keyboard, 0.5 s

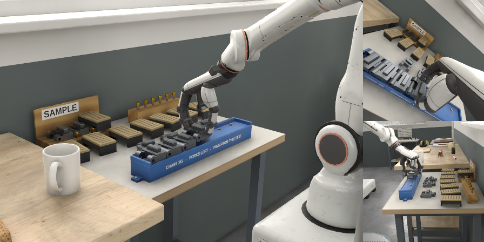R 60 448 1300, 0 100 0, -75 0 66, 54, tips 21 28 177, 33 103 178, 9 104 178, -14 60 80, -31 60 72. Base. Camera 538, 1 32 95, 100 -2 0

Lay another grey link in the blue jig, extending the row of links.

> f10 x15 thumb -1 -13 3 index 1 6 1 middle 0 6 2
